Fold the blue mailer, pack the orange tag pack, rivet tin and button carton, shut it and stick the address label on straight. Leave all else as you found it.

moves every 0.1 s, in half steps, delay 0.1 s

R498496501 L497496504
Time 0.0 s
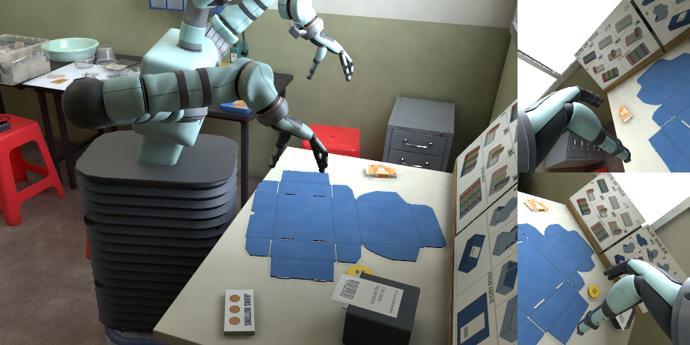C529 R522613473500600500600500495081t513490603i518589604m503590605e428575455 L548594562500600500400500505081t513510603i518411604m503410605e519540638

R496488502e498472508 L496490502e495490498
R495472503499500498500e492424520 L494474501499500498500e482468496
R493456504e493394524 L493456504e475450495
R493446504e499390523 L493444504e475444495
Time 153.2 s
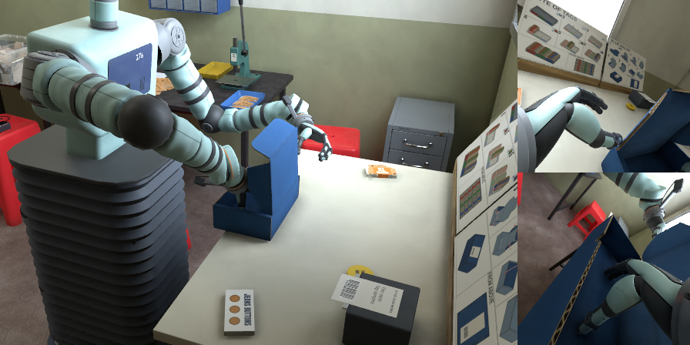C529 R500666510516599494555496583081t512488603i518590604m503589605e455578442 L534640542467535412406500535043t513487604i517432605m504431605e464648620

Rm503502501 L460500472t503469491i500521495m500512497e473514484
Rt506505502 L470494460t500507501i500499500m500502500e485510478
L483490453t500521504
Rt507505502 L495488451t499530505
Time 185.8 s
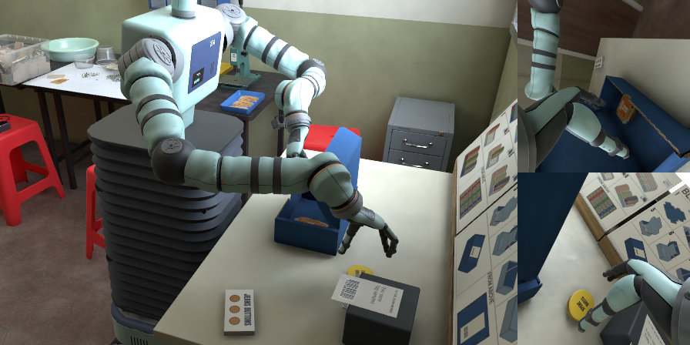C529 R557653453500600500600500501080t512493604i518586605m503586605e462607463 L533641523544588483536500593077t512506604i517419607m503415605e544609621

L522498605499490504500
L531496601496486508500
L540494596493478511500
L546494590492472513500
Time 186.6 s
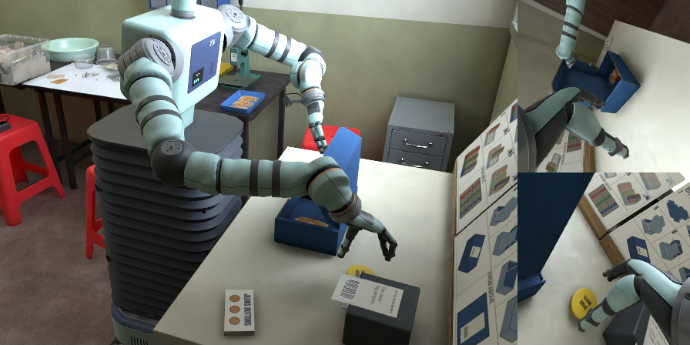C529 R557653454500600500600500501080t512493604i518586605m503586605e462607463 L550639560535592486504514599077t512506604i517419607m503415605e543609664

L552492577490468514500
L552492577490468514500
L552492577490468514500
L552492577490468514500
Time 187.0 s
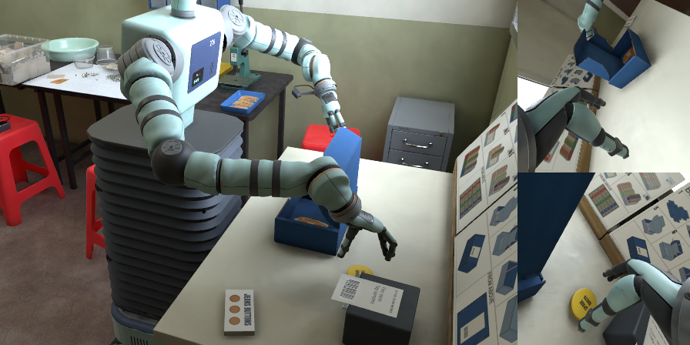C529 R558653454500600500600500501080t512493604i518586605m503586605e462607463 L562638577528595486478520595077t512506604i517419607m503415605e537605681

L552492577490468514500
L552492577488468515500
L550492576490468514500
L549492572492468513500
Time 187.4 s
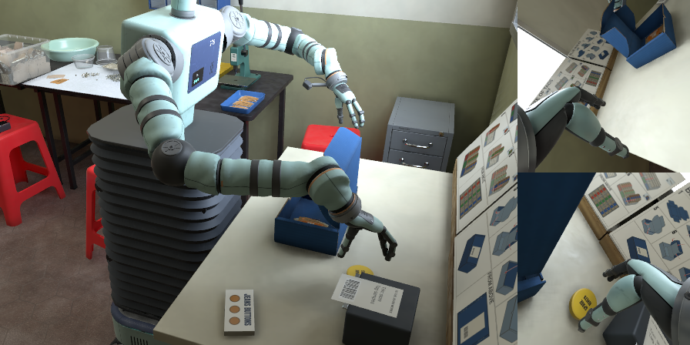C529 R558653454500600500600500501080t512493604i518586605m503586605e462607463 L575637596519597484450524583077t512506604i517419607m503415605e530598692

L540492560491474512500
L529494545494482506500
L515496524497490503500
hold
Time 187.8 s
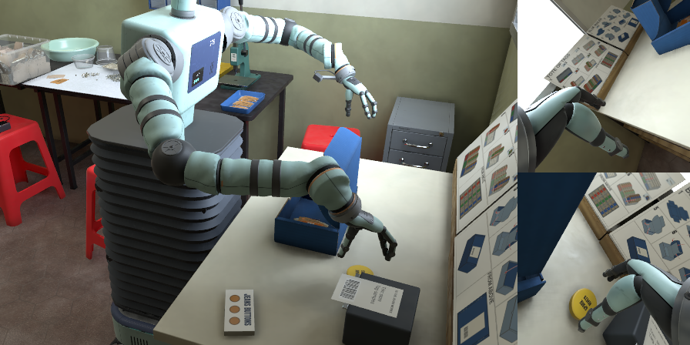C529 R558653454500600500600500501080t512493604i518586605m503586605e462607463 L581636606516597481437524574077t512506604i517419607m503415605e526594697

hold
hold
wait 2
L496500499
L495500498
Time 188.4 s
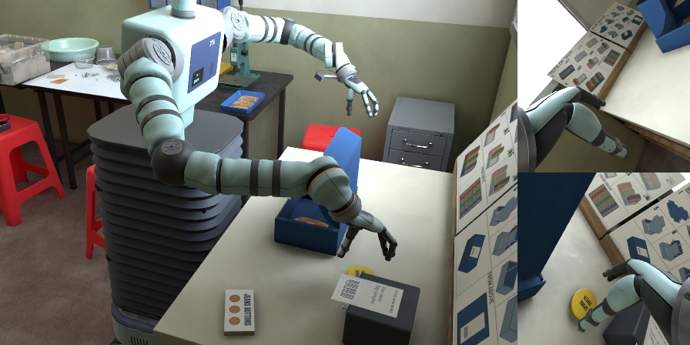C529 R558653454500600500600500501080t512493604i518586605m503586605e462607463 L581636606516597481437524573077t512506604i517419607m503415605e526594697

hold
hold
hold
R499514503
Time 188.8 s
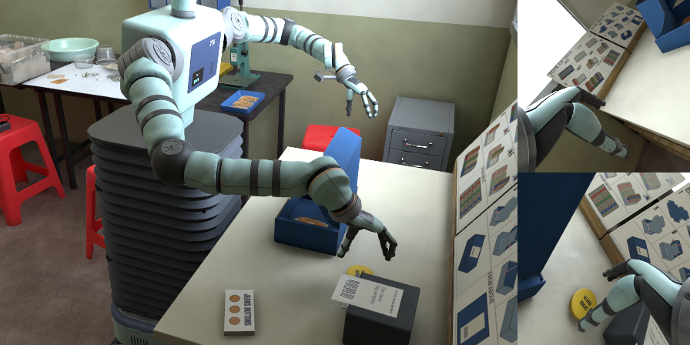C529 R558653454500600500600500501080t512493604i518586605m503586605e462607463 L581636606516597481437524574077t512506604i517419607m503415605e526595697

R499532503
R498538501
R498536501
R498534501
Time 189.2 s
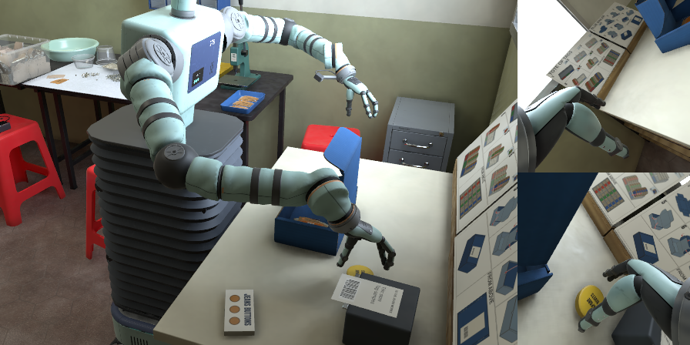C529 R558662454500600500600500501080t512493604i518586605m503586605e463611465 L581636606516597481437524574077t512506604i517419607m503415605e526595697

R498528501
R498514501
hold
hold
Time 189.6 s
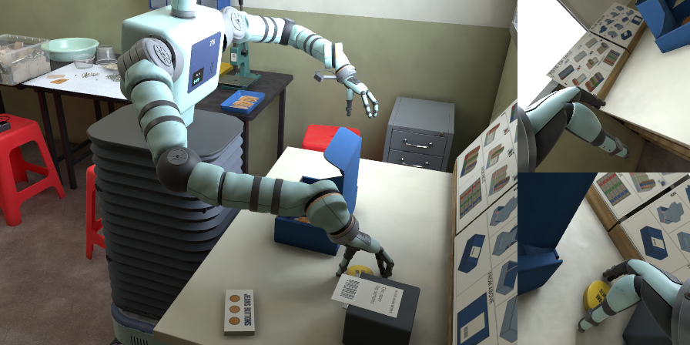C529 R558666454500600500600500501080t512493604i518585605m503586605e463613466 L581636606516597481437524574077t512506604i517419607m503415605e526595697

Rt500502500i500499500m500497500
Rt500508500i500494500m500492500
Rt500511500i500491500m500488500
Rt500509499i500492499m500488500
Rt500508499i500492499m500489500
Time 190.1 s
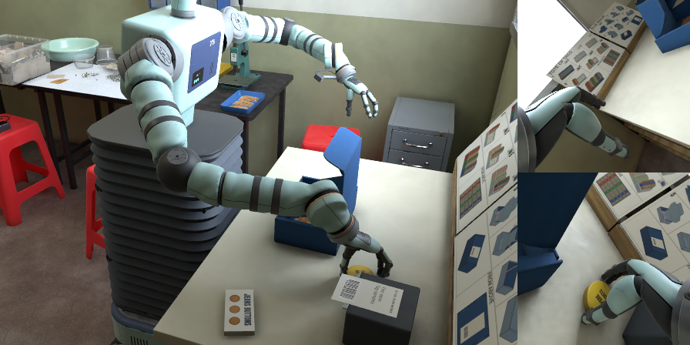C529 R558666454500600500600500501059t513503605i517576606m503574605e463613466 L581636606516597481437524574077t512506604i517419607m503415605e526595697

Rt500504500i500491500m500495500
Rt500502500i500496500m500499500
Rt500503500i501500500m500499500
Rt500509500i500498500m500497500
Rt500513499i500494499m500495499
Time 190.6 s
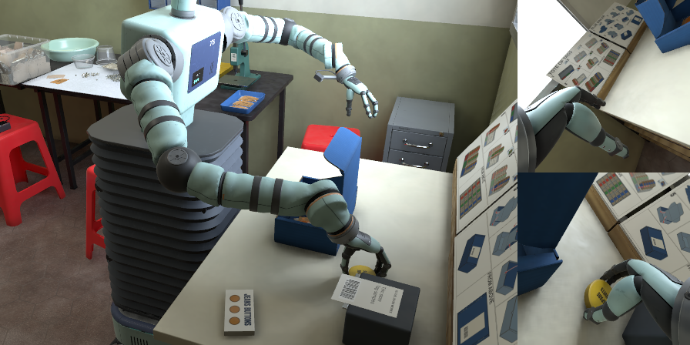C529 R558666454500600500600500501051t513507604i518570606m503571605e463613466 L581636606516597481437524574077t512506604i517419607m503415605e526595697

R496494501t500514499i500492499m500494499
R496482501t500515499i500492499m500492499
R496468499
R496452499
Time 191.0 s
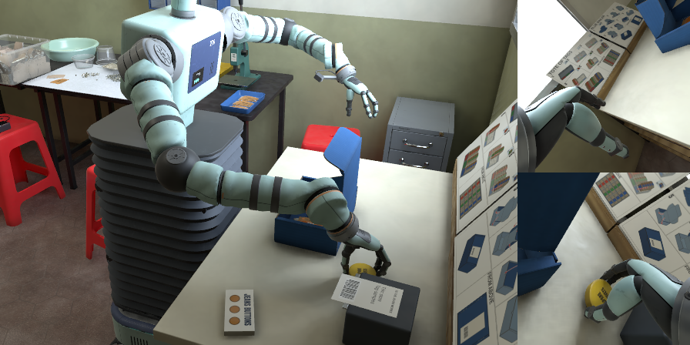C529 R557663454500600500600500501049t513508605i518568605m503570605e462611465 L581636605516597481437524574077t512506604i517419607m503415605e526595697

R496442501
R498444501
R499454503
R499472503
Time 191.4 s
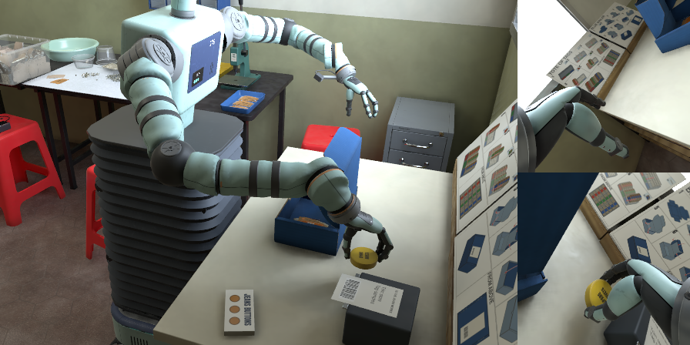C529 R557651454500600500600500501049t513508605i518568605m503570605e461606463 L581636606516597481437524574077t512506604i517419607m503415605e526595697

hold
hold
hold
R496470499
R487446500
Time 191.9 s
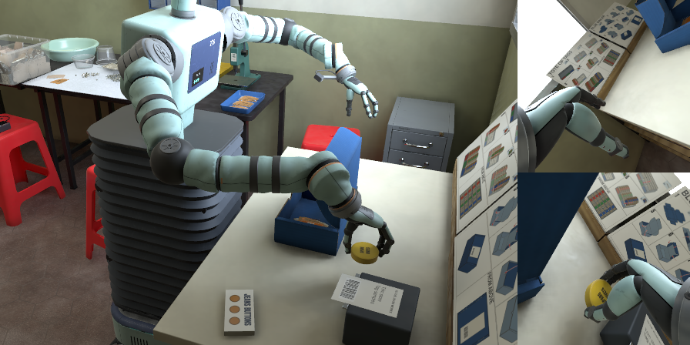C529 R557649454500600500600500501049t513508605i518568605m503570605e461605462 L581636605516597481437524574077t512506604i517419607m503415605e526595697

R452452502
R414470503500502500500t500514498i499494500m501490498
R398484504
R393490508t500513498
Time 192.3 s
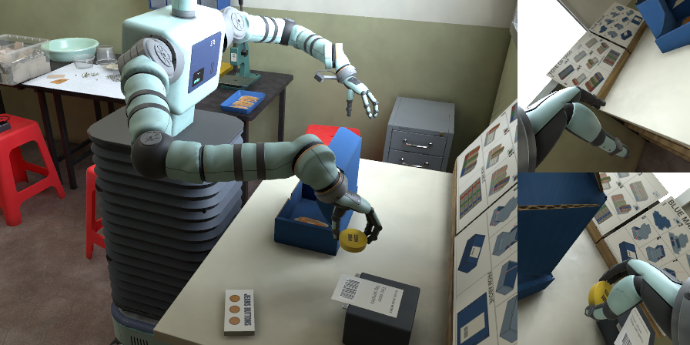C529 R542641454501600499600499500045t513510605i518565605m503570605e445598456 L581636606516597481437524574077t512506604i517419607m503415605e526595697

R395494522t500512499i500496500m501492499
R404496540t500510499i500497499m501493499
R421496564t500509499i500498499m500494499
R441498584503502501500t500508499i499499499m500494499
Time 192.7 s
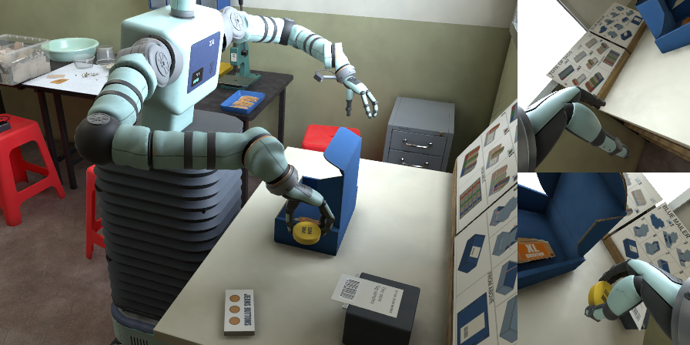C529 R523641460501600499600499500046t513510604i518565605m503570606e425587455 L581636605516597481437524574077t512506604i517419607m503415605e526595697

R462498598i499499500m500492499
R483498603t500510499i500497500
R509500603t500511499i500496500
R533500599m501492498
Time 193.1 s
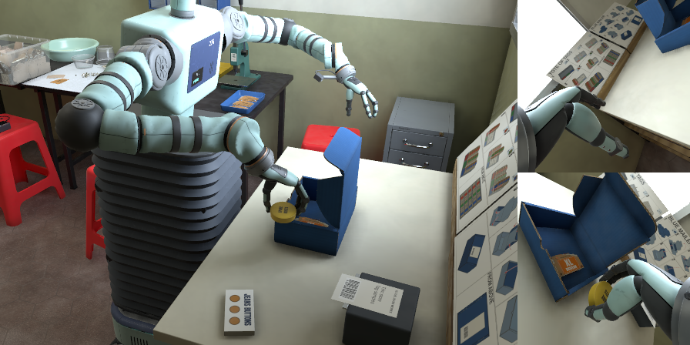C529 R517641482501600500600499499046t513509604i518566605m503570606e427590455 L581636606516597481437524574077t512506604i517419607m503415605e526595697

R548500595
R557500590t499510499i500498500m501494499
R560498587
R561500583500500500500t499509499m500493499
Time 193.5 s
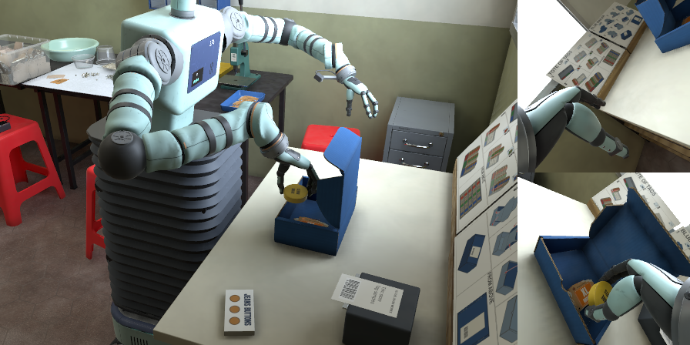C529 R528642502500600500600500499046t513509604i518565605m503570605e448605459 L581636605516597482437524574077t512506604i517419607m503415605e526595697

R564514567m500492499
R563534546i499498500
R541562520
R516580503t500509500m501494499
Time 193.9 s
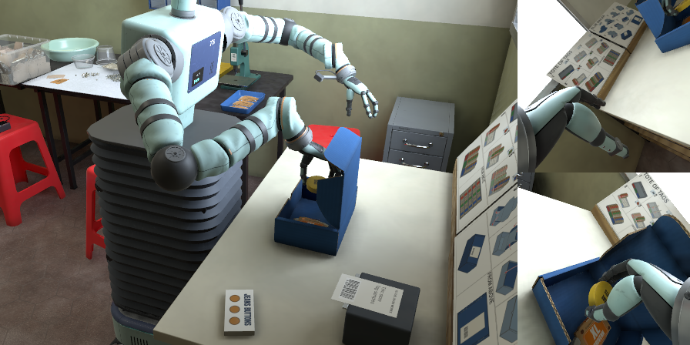C529 R543650515499600500600501499046t512509604i518566605m503570606e463615468 L581636606516597481437524574077t512506604i517419607m503415605e526595697

R501570497i500499500
R496550495t500508500
R495536498t500509500i500498500m500492499
R497526499t500511499i500497500
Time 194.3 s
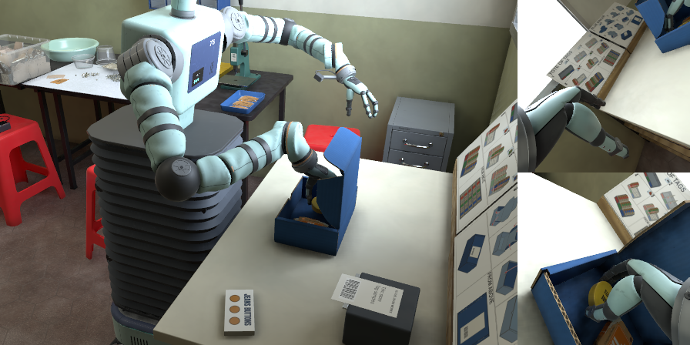C529 R544662515500600500600500499046t512509605i518566605m503570606e460621471 L581636606516597481437524574077t512506604i517419607m503415605e526595697

R497512499t500512499
Rm501492498
Rt500511499m501493499
Rt500510499
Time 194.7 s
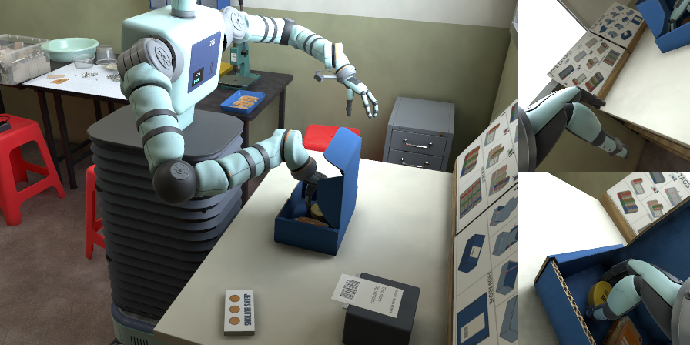C529 R543665515500600500600500499046t512509605i518565606m503570606e460622471 L581636606516597481437524574077t512506604i517419607m503415605e526595697

Rt500509499i499498500m500494499
hold
R499498498t500508500i499499500
hold
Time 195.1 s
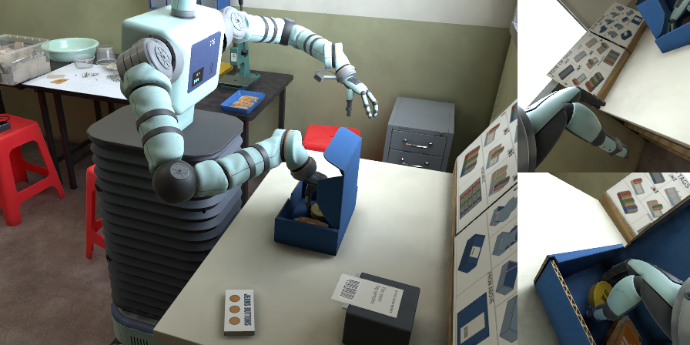C529 R544665515500600500600500499046t512509605i518566606m503570606e460622471 L581636606516597481437524574077t512506604i517419607m503415605e526595697

Rm501494499
R497496499t500509499i500498499m501492498
Rt500512498i500496499m501491498
Rt501515498i500495499
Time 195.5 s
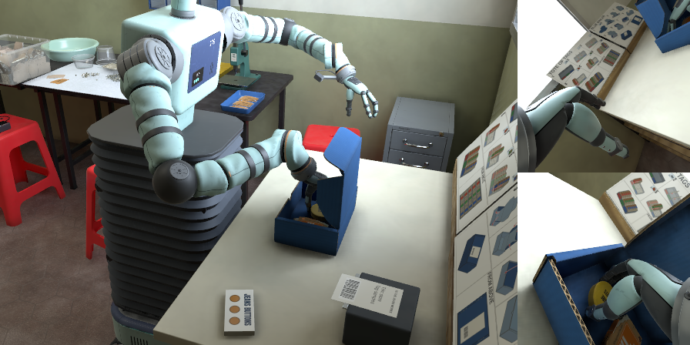C529 R544665515500600500600500499046t512509605i518565605m503569605e460622471 L581636606516597481437524574077t512506604i517419607m503415605e526595697

Rt500507500i500498500m500496500
Rt500500501i500501500m500500501
Rt500499500i500502500m500501500
Rt500498500i500502500m500502500
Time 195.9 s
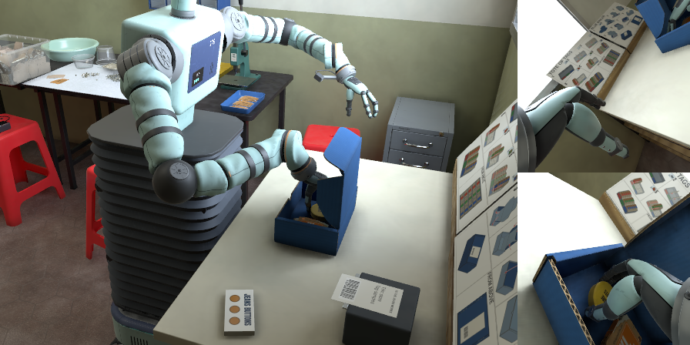C529 R544665515500600500600500499048t513508605i518566605m503571606e460622471 L581636606516597481437524574077t512506604i517419607m503415605e526595697

Rt500498500i500503501m500502500
Rt500497500i500503500m500503500
Rt500492500i500511500m500507500
Rt500487499i500515499m500512499
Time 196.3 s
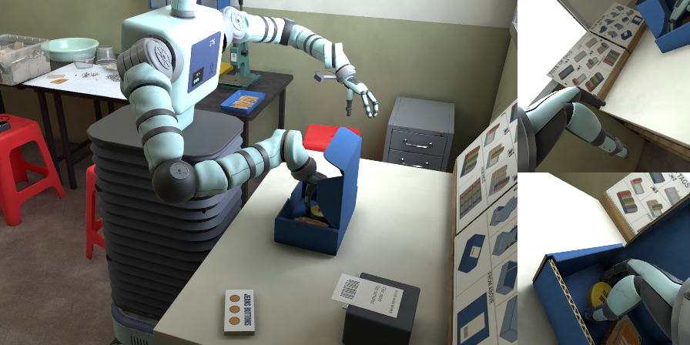C529 R544665515500600500600500499062t513502605i518575606m503577606e460622471 L581636606516597481437524574077t512506604i517419607m503415605e526595697

Rt500490499i500512500
Ri500507500
Rt500498500
hold
